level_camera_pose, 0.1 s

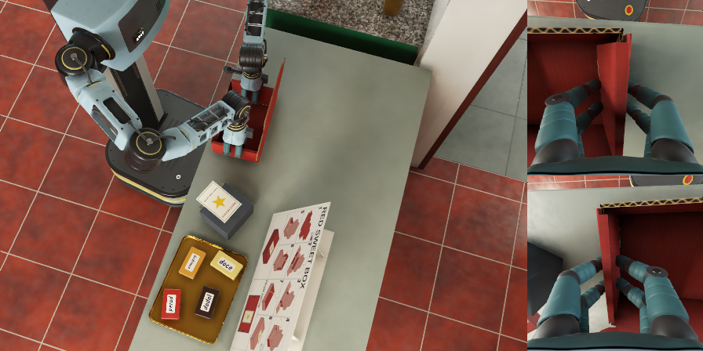R -90 1636 695, -5 98 -18, 27 19 95, 3, tips 19 -13 130, 19 6 130, -19 7 130, -19 -12 131. L -37 1659 906, 0 100 0, 26 0 97, 25, tips 18 16 131, 19 -25 131, -19 -25 131, -19 21 131. Base. Camera 1685, 0 94 35, 100 0 0
R478909424495598482527519595003t500500500i500500500m500500500r500500500 L491915477500600500526500597025t500500500i500500500m500500500r500500500 B500500500

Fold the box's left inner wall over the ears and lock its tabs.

R478909424495598481527519594000t500523487i500472483m500471480r500540467 L491915477497599490526510596020t500496500i500501500m500501500
